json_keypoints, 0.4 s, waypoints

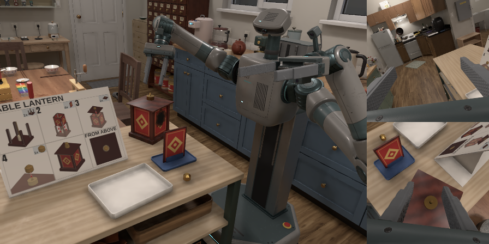R 562 -193 265, 43 36 -83, 67 -74 3, 57. L 588 391 448, 98 -17 -7, -18 -97 -19, 128. Base. Camera 1144 849 626, -53 -74 -42, -82 57 4
{"right": {"points": [509.9, -235.5, 364.2, 536.2, -164.1, 263.8, 587.2, -221.1, 265.8]}, "left": {"points": [469.9, 411.1, 456.7, 574.5, 319.3, 434.2, 601.1, 462.2, 462.0]}, "base": [0.0, 0.0, 0.000]}

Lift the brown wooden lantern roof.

{"right": {"points": [502.7, -259.7, 363.2, 534.5, -187.4, 265.1, 580.8, -248.3, 265.0]}, "left": {"points": [470.0, 411.0, 456.5, 574.8, 319.4, 434.1, 601.3, 462.3, 461.9]}}
